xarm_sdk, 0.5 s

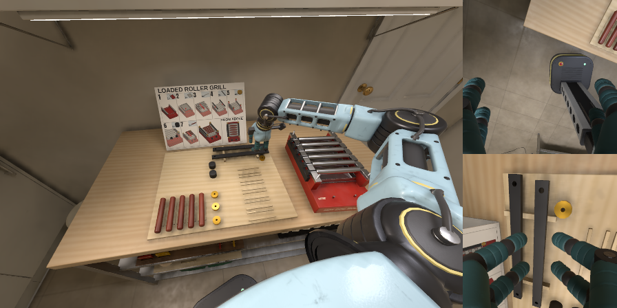R 514 -374 103, 29 -8 -95, -91 28 -30, 25, tips 19 -21 130, 19 20 130, -19 20 130, -19 -20 131. L 349 339 388, 0 0 -100, 0 -100 0, 112, tips 19 66 131, 19 -66 131, -19 -66 131, -19 66 131. Base. Head -28 46. Camera 122 -39 559, 61 -33 -72, -48 -88 0
right.set_servo_cartesian([513.7, -374.2, 103.2, -162.7, 0.4, -106.8])
right.set_gripper_position(191)
right.move_thumb(18.6, -20.8, 130.4)
right.move_index(18.6, 20.5, 130.3)
right.move_middle(-18.6, 20.4, 130.4)
right.move_ring(-18.6, -19.8, 130.6)
left.set_servo_cartesian([348.6, 338.6, 388.0, -180.0, 0.0, 0.0])
left.set_gripper_position(850)
left.move_thumb(18.6, 66.1, 131.1)
left.move_index(18.6, -66.1, 131.0)
left.move_middle(-18.6, -66.1, 131.0)
left.move_ring(-18.6, 66.1, 131.0)
base.move(0.0, 0.0, 0.0)
head.move(-28.4, 45.8)

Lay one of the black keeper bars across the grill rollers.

right.set_servo_cartesian([558.0, -307.6, 95.1, -180.0, -0.1, -110.9])
right.set_gripper_position(199)
right.move_thumb(18.6, -21.3, 131.4)
right.move_index(18.6, 21.1, 131.2)
right.move_middle(-18.6, 21.0, 131.4)
right.move_ring(-18.6, -21.0, 131.6)
left.set_servo_cartesian([349.6, 340.0, 387.3, -180.0, 0.1, 0.0])
base.move(-0.1, 0.2, 0.0)
